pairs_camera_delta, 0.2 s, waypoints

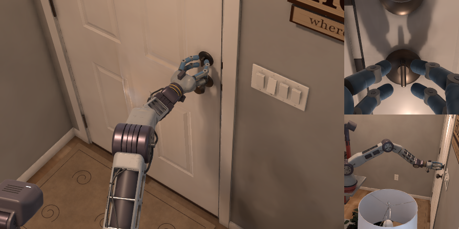R 107 -186 1963, 60 -63 50, -80 -42 42, 25, tips 18 -21 146, 18 20 146, -18 20 146, -18 -20 146. Base. Camera 2506, -6 -65 -76

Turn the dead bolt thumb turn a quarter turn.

position x=+4 y=-4 z=+6 rotation rx=-0.1 ry=-0.1 rz=+0.0 grip=+5 thumb thumb_x=+0 thumb_y=-2 thumb_z=+1 index index_x=+0 index_y=+3 index_z=+1 middle middle_x=+0 middle_y=+2 middle_z=+1 ring ring_x=+0 ring_y=-3 ring_z=+1 | base forward=+0 left=+0 turn_left=+0.0
